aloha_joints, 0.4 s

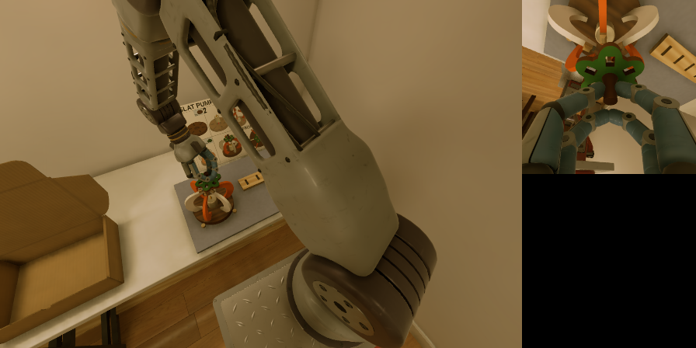R joints -19 44 102 -7 59 80, 632 121 221, -35 -24 -91, 55 -83 0, 8, tips 18 -10 145, 18 14 145, -18 4 142, -18 -5 142. Torso joints 559. Base. Head -27 51. Camera 182 156 746, 56 -29 -78, -45 -89 0
[-0.324, 0.766, 1.783, -0.130, 1.023, 1.400, 0.07, 0.018, -0.010, 0.145, 0.018, 0.014, 0.145, -0.018, 0.004, 0.142, -0.018, -0.005, 0.142, 0.559, 0.000, 0.000, 0.000, -0.471, 0.890]

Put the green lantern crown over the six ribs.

[-0.342, 0.795, 1.769, -0.130, 1.000, 1.392, 0.00, 0.018, 0.020, 0.125, 0.018, -0.030, 0.114, -0.018, -0.031, 0.116, -0.018, 0.030, 0.115, 0.559, 0.000, 0.000, 0.000, -0.470, 0.890]
